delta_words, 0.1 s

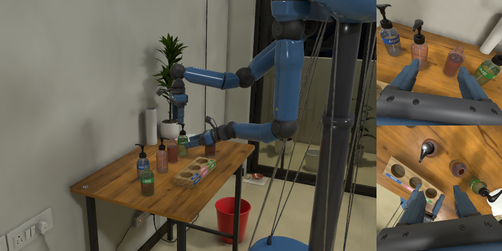R -47 498 1704, 0 100 0, -40 0 92, 56. L 10 611 1687, -89 37 26, 28 0 96, 78. Base. Camera 1500, 0 30 95, 100 -1 0

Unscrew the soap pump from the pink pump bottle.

R left 3 down 1 near 2 tipaway 0 L left 1 down 1 near 2 tipaway 0 B509550475
